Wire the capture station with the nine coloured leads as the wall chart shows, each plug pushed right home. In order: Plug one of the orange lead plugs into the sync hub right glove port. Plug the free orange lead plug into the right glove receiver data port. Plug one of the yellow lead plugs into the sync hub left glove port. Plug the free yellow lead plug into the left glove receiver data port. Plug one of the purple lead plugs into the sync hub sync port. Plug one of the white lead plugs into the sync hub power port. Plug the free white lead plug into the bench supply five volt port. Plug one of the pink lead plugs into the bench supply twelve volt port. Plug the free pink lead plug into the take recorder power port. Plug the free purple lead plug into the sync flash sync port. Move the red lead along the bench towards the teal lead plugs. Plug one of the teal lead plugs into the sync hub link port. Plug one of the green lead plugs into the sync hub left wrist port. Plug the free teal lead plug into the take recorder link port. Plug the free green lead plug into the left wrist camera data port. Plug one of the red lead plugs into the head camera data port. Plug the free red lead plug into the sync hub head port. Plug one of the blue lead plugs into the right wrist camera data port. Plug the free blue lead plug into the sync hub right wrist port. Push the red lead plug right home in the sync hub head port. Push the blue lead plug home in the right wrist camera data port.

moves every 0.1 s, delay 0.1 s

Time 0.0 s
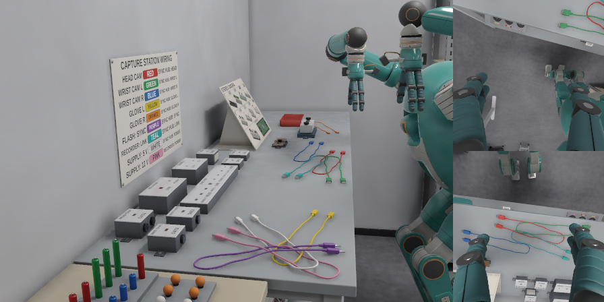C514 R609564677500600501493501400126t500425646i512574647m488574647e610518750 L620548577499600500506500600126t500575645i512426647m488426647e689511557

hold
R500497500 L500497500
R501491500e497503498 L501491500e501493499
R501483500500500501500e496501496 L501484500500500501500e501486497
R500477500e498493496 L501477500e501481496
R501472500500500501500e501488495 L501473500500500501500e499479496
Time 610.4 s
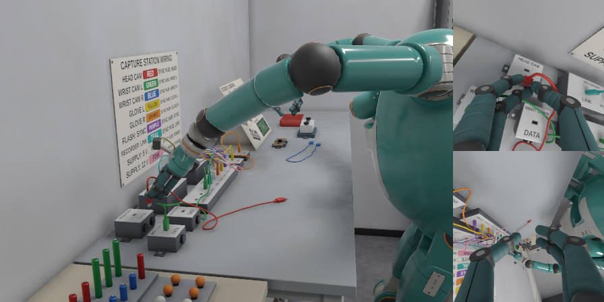C514 R547567665493567426592475469023t500479645i512519647m488519647e624514704 L447591522435574517498476597002t500512645i512484647m488501645e535515468

L491503503500498501500
L485505505500496502500
L482508507500495503500
L483509507500495503500
L486508505500496502500
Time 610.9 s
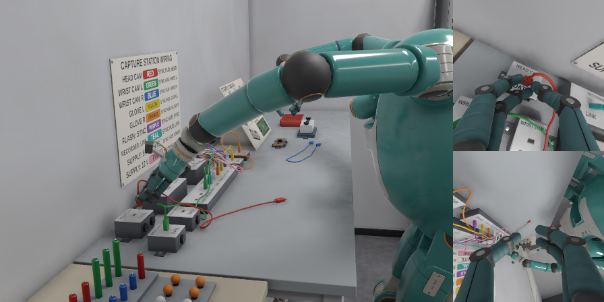C514 R547567665493567426592475469023t500479645i512519647m488519647e624514704 L439594524431572512492476597002t500512645i512484647m488501645e531520475

L492506502
L498504500
L500502500
hold
hold
hold
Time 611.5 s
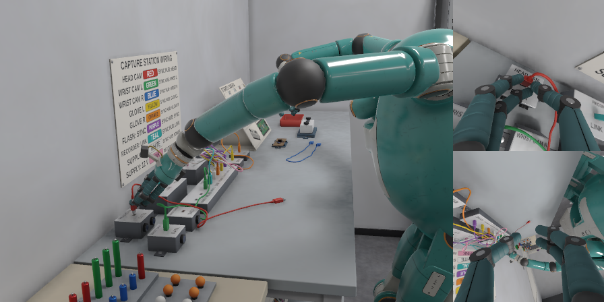C514 R547567665493567426592475469023t500479645i512519647m488519647e624514704 L437596525431571511491476597002t500512645i512484647m488501645e530522477

L500502500501501501500
L501504500502502502500
L501505500
L500505500
L499505500
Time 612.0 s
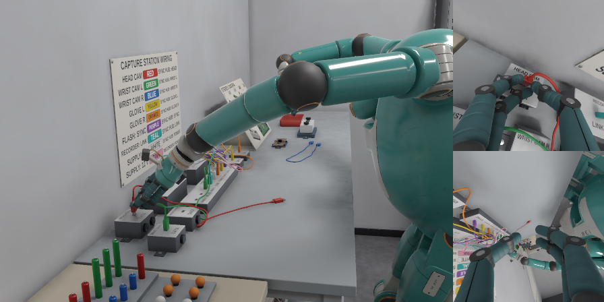C514 R547567665493567426592475469023t500479645i512519647m488519647e624514704 L437597525429570514493474596002t500512645i512484647m488501645e530524476

Li500507498m500501500
L500504500t500495498i500507498
Lt500494497i500508497m500502499
Lt500493497i500509497m500503499
Lt500492497
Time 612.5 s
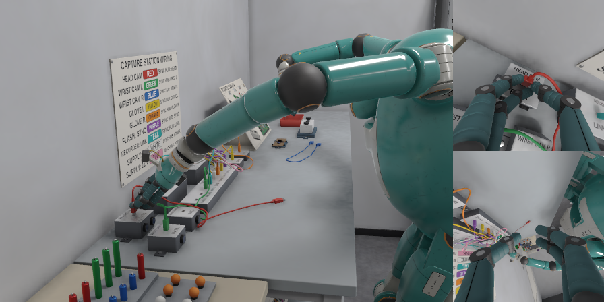C514 R547567665493567426592475469023t500479645i512519647m488519647e624514704 L437598525429569514493474596001t500512645i512485647m488502645e530525476

Lt500489496i500511496m500505498
L500503499t500487495i500513496m500506497
L500504499t500487494i500513495
L500506499
L500507499
L500507499
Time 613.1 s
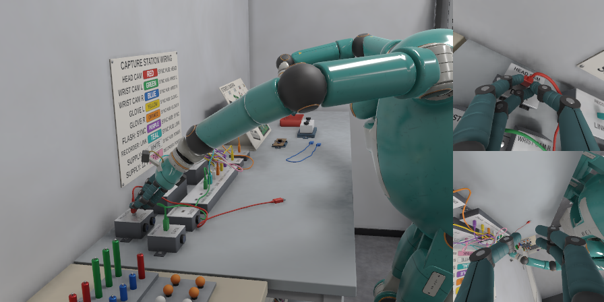C514 R547567665493567426592475469023t500479645i512519647m488519647e624514704 L437598525429569514493474596000t500511645i512485647m488503644e530525476

L500508499
hold
L500507500
hold
hold
